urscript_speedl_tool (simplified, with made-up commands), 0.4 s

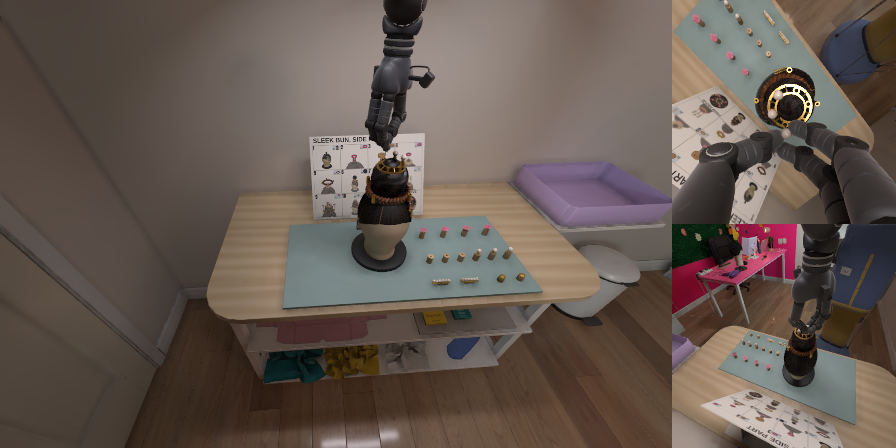R 120 277 628, -3 100 -4, -66 -5 -75, 0, tips 0 -12 176, 15 15 178, -15 2 174. Base. Camera 657, 0 66 75, 100 0 0

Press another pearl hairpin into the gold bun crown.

speedl(in_tool([-0.002, -0.002, 0.021, 0.00, 0.00, 0.00]), a=5)
rq_move(255)
set_thumb([0.000, 0.000, 0.000])
set_index([0.000, 0.000, 0.000])
set_middle([0.000, 0.000, 0.000])
set_base([0.000, 0.000, 0.000])
